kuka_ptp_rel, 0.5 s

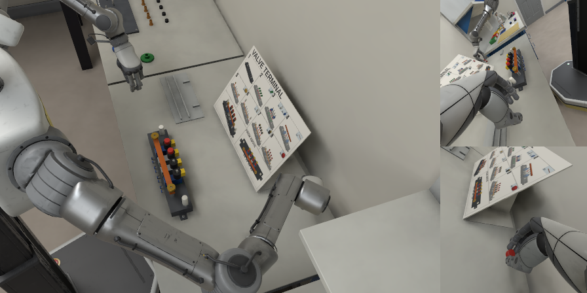R joints 34 59 -48 86 72 -40 -15, 681 -408 77, 5 -6 -100, 78 62 0, 12, tips 16 35 134, 26 63 135, 7 63 135, -11 47 60. L joints 64 81 -91 120 114 -34 -61, 475 298 144, 0 0 -100, 0 100 0, 29, tips 15 -28 134, 26 -73 136, 6 -73 136, -11 -43 71. Torso joints 840. Base. Camera 67 -746 1221, 37 47 -80, 80 -60 2

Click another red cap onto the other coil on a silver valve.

R: PTP_REL {A1 -8.63, A2 -0.93, A3 3.24, A4 22.70, A5 -28.76, A6 -9.98, A7 33.50}
R: GRIP(0.0)
R: SET_index({index_x 0.4, index_y -0.9, index_z 0.0})
L: PTP_REL {A1 -0.01, A2 -0.06, A3 0.02, A4 -0.09, A5 0.05, A6 -0.04, A7 -0.03}
L: GRIP(28.7)
